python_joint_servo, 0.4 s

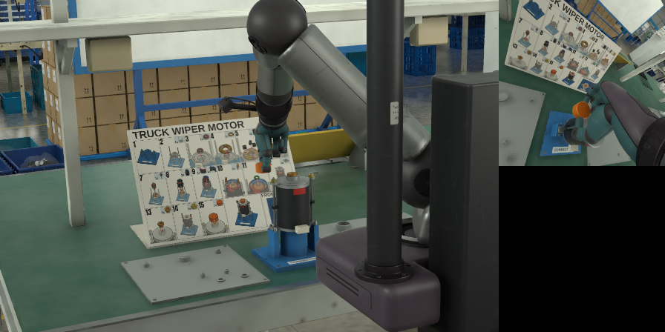R joints -61 44 -68 104 51 27 -8, 587 73 201, 2 1 -100, 95 -32 1, 18, tips 17 24 106, 17 69 107, 7 45 63, -10 43 56, -22 42 51. Torso joints 695. Base. Camera -1074 770 662, 90 -36 -24, -38 -93 -3
arm.servo_j([-1.065, 0.766, -1.179, 1.809, 0.898, 0.475, -0.141])
arm.gripper.move(0.018)
arm.move_thumb(0.017, 0.024, 0.106)
arm.move_index(0.017, 0.069, 0.107)
arm.move_middle(0.007, 0.045, 0.063)
arm.move_ring(-0.010, 0.043, 0.056)
arm.move_little(-0.022, 0.042, 0.051)
torso.move(0.695)
base.move(0.000, 0.000, 0.000)

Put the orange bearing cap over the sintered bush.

arm.servo_j([-0.722, 0.448, -0.881, 1.919, 1.013, 0.401, -0.824])
arm.gripper.move(0.003)
arm.move_thumb(0.018, 0.031, 0.104)
arm.move_index(0.018, 0.061, 0.105)
